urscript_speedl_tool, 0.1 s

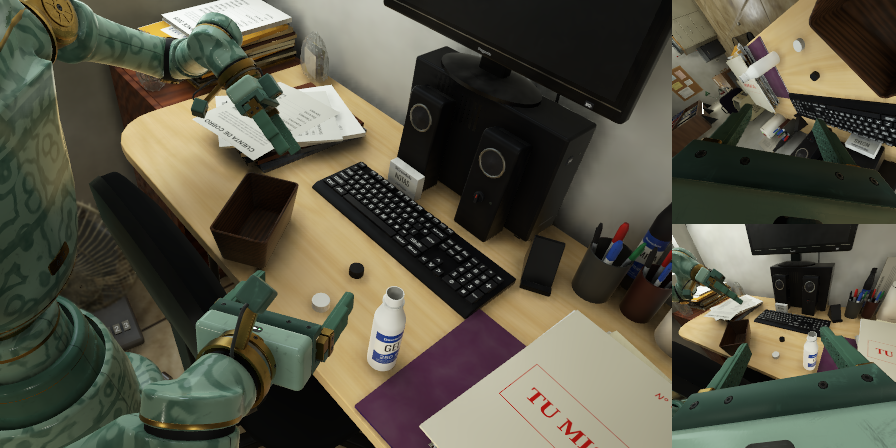R -10 476 393, 38 28 88, 93 -13 -36, 97. L -48 538 758, 61 59 -53, 15 57 81, 85. Camera 769, 4 68 73, 100 -6 0

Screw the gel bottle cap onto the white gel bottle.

speedl(in_tool([-0.132, 0.046, 0.121, -0.04, -0.15, 0.14]), a=5) # right
rq_move(39) # right
speedl(in_tool([0.087, -0.079, 0.165, -0.58, 0.29, -0.43]), a=5) # left
rq_move(70) # left
